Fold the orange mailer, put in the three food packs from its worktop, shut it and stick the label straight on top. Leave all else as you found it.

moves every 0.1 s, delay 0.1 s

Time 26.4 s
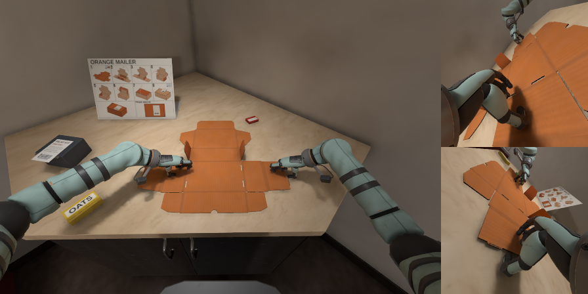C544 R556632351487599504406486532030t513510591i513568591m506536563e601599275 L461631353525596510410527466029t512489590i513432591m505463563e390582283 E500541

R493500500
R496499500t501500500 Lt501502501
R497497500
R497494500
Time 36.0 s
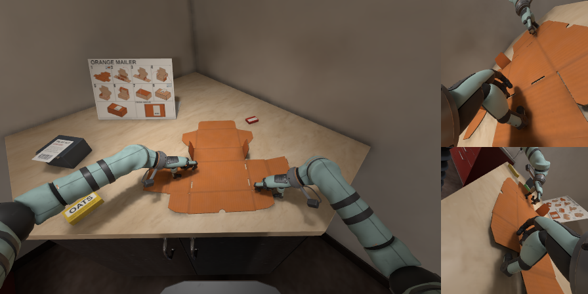C544 R539633331487599504405486529029t513510591i513568591m506536563e599609262 L466631352524596511412527462029t512489590i513432591m505463563e391583284 E500541

R491500500
R493500501
R496499501
R498497500t501499500
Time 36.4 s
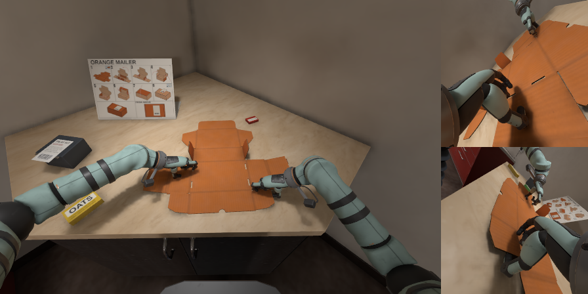C544 R536632331487599504405487529030t512510591i513568591m506536563e598609263 L466631352524596511411526462030t513490591i513432591m505463563e391583284 E500541

R499494500
R499490500t501500500
R498488500e500499503 Lt500502500
R496485500501500502500t500501500
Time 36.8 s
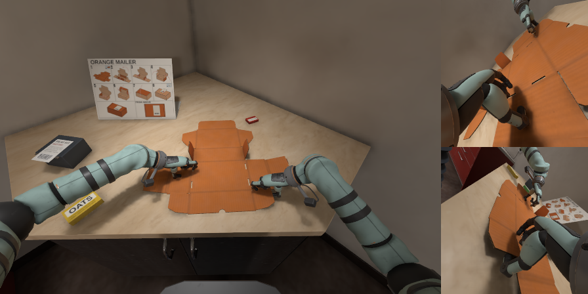C544 R536630330487599504405486529030t513509591i513568591m506536563e598608263 L466631352524596511411526462030t513490591i513432591m505463563e391583284 E500541

R494481500501500504500
R489477500502502507500
R485476501503504510500
R481478501504507512500
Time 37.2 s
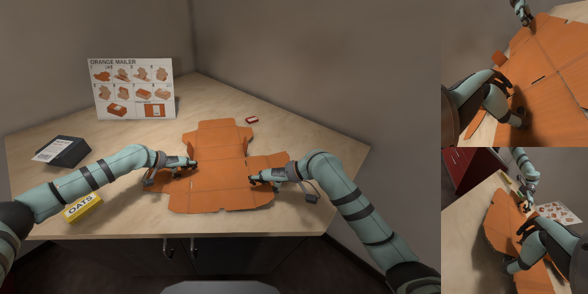C544 R532621330479597507407478531030t513510591i513568591m506536563e598608264 L466631352524596511411526462030t513490591i513432591m505463563e391583284 E500541

R476482500505510512500e480518487
R470492500505513510500
R466503501503515507500 L500506499
R469516501502516503500
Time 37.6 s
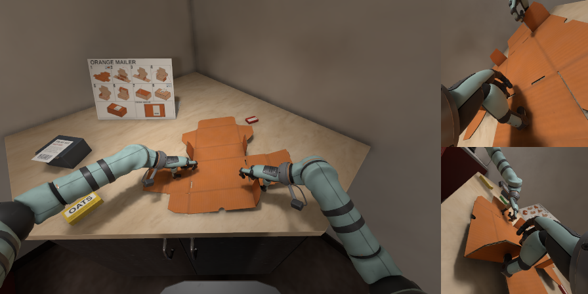C544 R520616331466592518418461543031t512509591i513568591m506537563e590615260 L466631352524596511411526462030t513490591i513432591m505463563e391583284 E500541

R473526501501516501500
R480528501500511500500t501502499e468516477
R487522500
R498498500500499500500
